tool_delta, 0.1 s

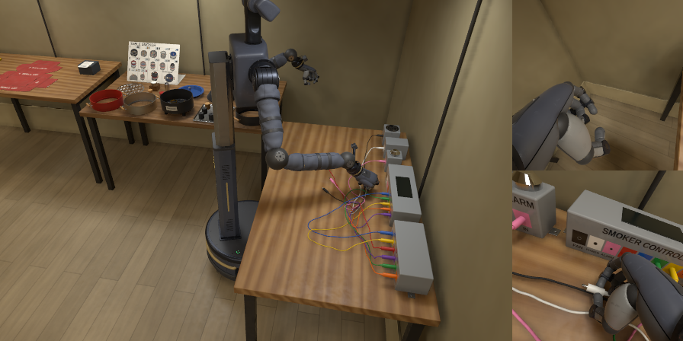R 502 1167 1428, 10 94 33, 95 0 -31, 0, tips 16 36 106, 19 57 106, 7 45 63, -10 43 56, -22 42 51. L 319 1007 2174, 18 94 -29, -84 0 -55, 12, tips 17 -27 107, 17 -66 108, 6 -44 74, -10 -40 66, -21 -39 60. Base. Camera 2032, -1 60 80, 100 1 0

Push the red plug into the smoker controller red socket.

R498500509t503512493i502491496m500500500r500500499l501499501 L500500500500500500499i500500500m500500500r500500500l500500500 B500500500
